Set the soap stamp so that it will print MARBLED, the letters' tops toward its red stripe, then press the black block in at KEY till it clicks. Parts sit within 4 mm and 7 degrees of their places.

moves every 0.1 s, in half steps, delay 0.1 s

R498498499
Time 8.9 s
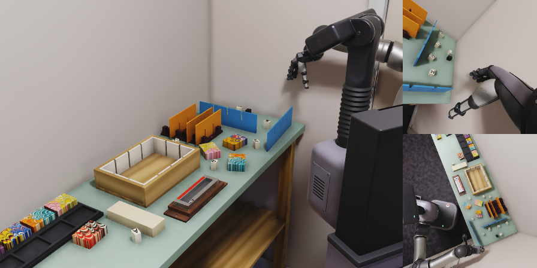C526 R580636637500600500459500591081t513490603i518589604m503590605r489590602e654606578

Rm500499500
Ri498500500m500484499r500491501
Ri496500500m500463488r500464495
Ri496500500m501453468r502447473
Ri497500500m502465463r502458456
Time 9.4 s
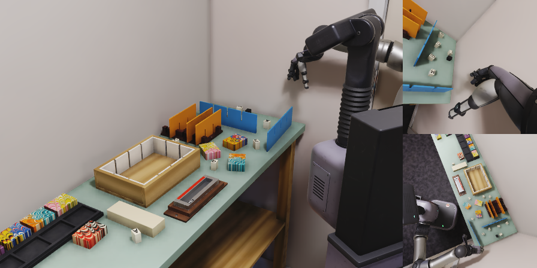C526 R580636637500600500459500591073t513490603i515589604m503561599r489564601e654606578

Rm501485474
hold
Rm500499495r500499494
Rm500500496r500500496
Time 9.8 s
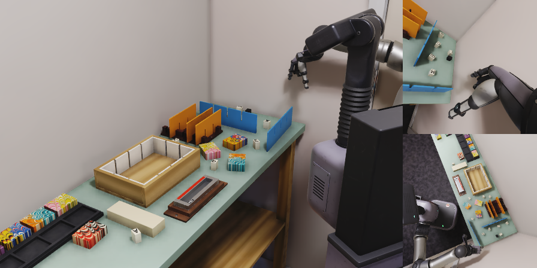C526 R580636637500600500459500591061t513489603i513589604m505537566r491533559e654606578

R498496499
R498486499e500488500
R500472497e500472500
R500454497e500456500
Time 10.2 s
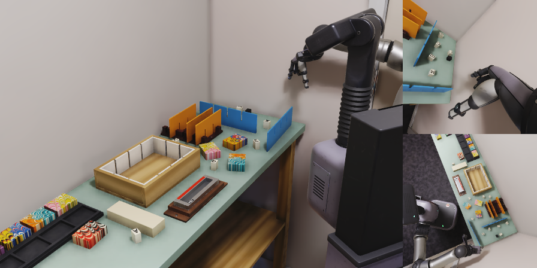C526 R580635637500600500459500591061t513489603i513589604m505537563r491534556e654606578

R500440497e498446499
R498432499e498442499
R498434499e498440499
R498438499e500442500
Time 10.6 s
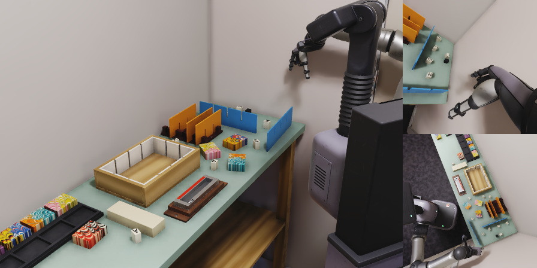C526 R580626637500600500459500591061t513489603i513589604m505537563r491534556e654598578

R498442499e500442500
R498442499e500442500
R498442499e500442500
R497440498e500442500
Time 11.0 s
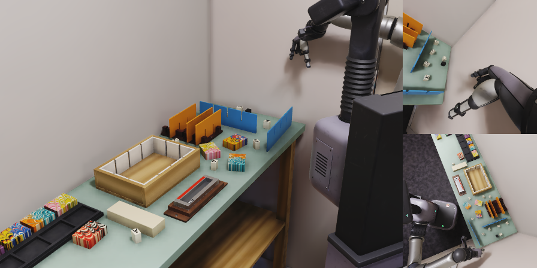C526 R580616637500600500459500591061t513489603i513589604m505537563r491534556e654589578

R498442496e500442500
R500442497e500444500
R498444499e500446500
R498446499e500446500
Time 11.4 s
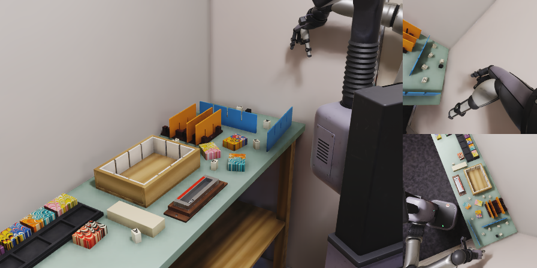C526 R580607637500600500459500591061t513489603i513589604m505537563r491534556e654580578

R498448499e502446501
R498454499e503448502
R498466499e503460502
hold
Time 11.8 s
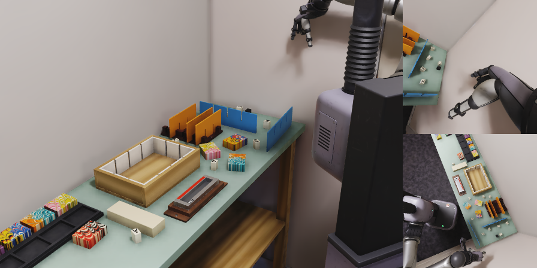C526 R580600637500600500459500591061t513489603i513589604m505537563r491534556e654571578

hold
hold
hold
B500500502
B499500508
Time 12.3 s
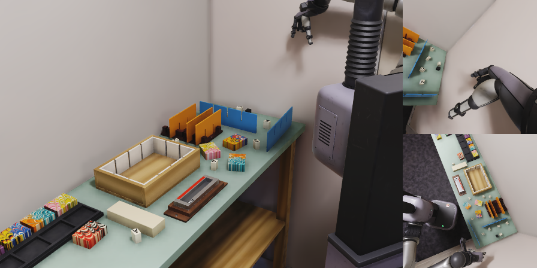C526 R580598637500600500459500591061t513489603i513589604m505537563r491534556e654568578

B499500518
B498500530
B497500542
B496500552
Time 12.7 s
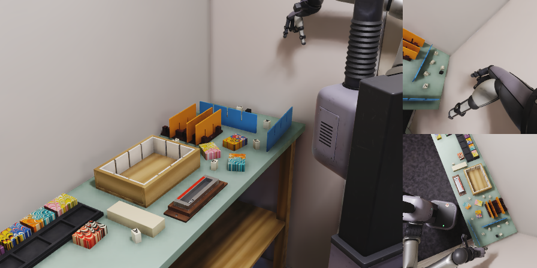C526 R572598635500600500454500589061t513489603i513589604m505537563r491534556e650568580

B495500560
B495500567
R500498497 B494500574
B494500579
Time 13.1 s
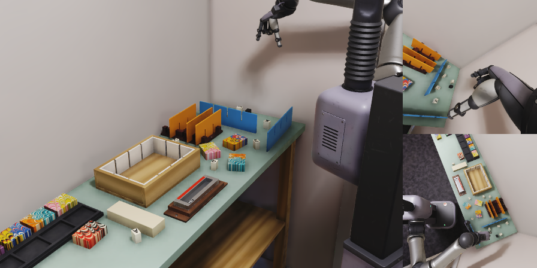C526 R549598627500600500439500579061t513489603i513589604m505537563r491534556e637568587

B494500581
B494500582
B493500582
B494500580
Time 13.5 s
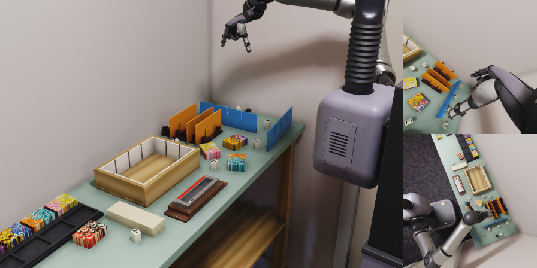C526 R522598611500600500422500562061t513489603i513589604m505537563r491534556e617568592

B494500576
B495500571
B495500565
B496500556
